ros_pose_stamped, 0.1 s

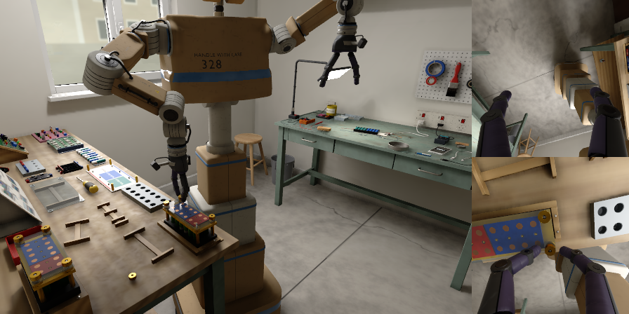R 285 -253 894, 0 0 -100, -99 -14 0, 30, tips 0 -24 146, 0 23 146. L 362 304 1242, 0 0 -100, 0 -100 0, 126, tips 0 75 146, 0 -74 147. Base. Camera 1157 -441 1371, -85 38 -36, 41 91 0
right_pose: {position: {x: 0.2851, y: -0.2528, z: 0.8935}, orientation: {x: 0.756, y: -0.655, z: -0.001, w: 0.000}}
right_gripper: {position: 0.0297}
right_thumb: {thumb_x: 0.0000, thumb_y: -0.0237, thumb_z: 0.1456}
right_index: {index_x: 0.0000, index_y: 0.0226, index_z: 0.1462}
left_pose: {position: {x: 0.3620, y: 0.3042, z: 1.2421}, orientation: {x: 1.000, y: 0.001, z: -0.001, w: 0.000}}
left_gripper: {position: 0.1261}
left_thumb: {thumb_x: 0.0000, thumb_y: 0.0746, thumb_z: 0.1460}
left_index: {index_x: 0.0000, index_y: -0.0740, index_z: 0.1466}
base: {forward: 0.0000, left: 0.0000, turn_left: 0.000}

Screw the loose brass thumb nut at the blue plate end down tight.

right_pose: {position: {x: 0.2851, y: -0.2519, z: 0.8933}, orientation: {x: 0.758, y: -0.652, z: -0.001, w: 0.000}}
right_gripper: {position: 0.0253}
right_thumb: {thumb_x: 0.0000, thumb_y: -0.0197, thumb_z: 0.1456}
right_index: {index_x: 0.0000, index_y: 0.0186, index_z: 0.1462}
left_pose: {position: {x: 0.3621, y: 0.3043, z: 1.2421}, orientation: {x: 1.000, y: 0.001, z: -0.001, w: 0.000}}
base: {forward: -0.0001, left: 0.0000, turn_left: 0.000}
